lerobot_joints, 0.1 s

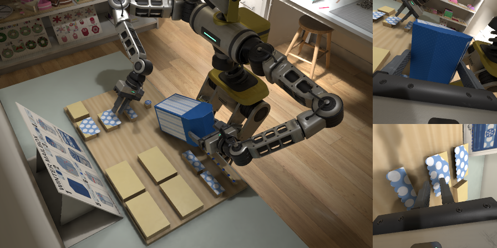R joints 99 28 -122 116 -137 66 16, 484 -100 64, 62 0 -79, 79 0 62, 22. L joints 64 91 -92 113 -18 63 -108, 296 232 135, -4 -96 -29, -100 2 6, 100. Torso joints 380. Base. Camera 854 924 1018, -41 -59 -70, -83 56 2
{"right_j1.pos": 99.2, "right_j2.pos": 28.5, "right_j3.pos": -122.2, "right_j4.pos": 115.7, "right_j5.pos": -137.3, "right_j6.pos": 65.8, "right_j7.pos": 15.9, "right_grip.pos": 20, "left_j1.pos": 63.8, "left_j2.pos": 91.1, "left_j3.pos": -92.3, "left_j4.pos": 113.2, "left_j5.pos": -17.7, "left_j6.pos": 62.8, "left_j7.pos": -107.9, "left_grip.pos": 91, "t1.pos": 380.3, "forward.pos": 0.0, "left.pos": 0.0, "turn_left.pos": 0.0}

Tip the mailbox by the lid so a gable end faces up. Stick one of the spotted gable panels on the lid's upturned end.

{"right_j1.pos": 99.2, "right_j2.pos": 28.6, "right_j3.pos": -122.3, "right_j4.pos": 115.7, "right_j5.pos": -137.3, "right_j6.pos": 65.8, "right_j7.pos": 15.8, "right_grip.pos": 20, "left_j1.pos": 63.8, "left_j2.pos": 91.1, "left_j3.pos": -92.3, "left_j4.pos": 113.1, "left_j5.pos": -17.8, "left_j6.pos": 62.9, "left_j7.pos": -107.9, "left_grip.pos": 84, "t1.pos": 380.3, "forward.pos": 0.0, "left.pos": 0.0, "turn_left.pos": 0.0}
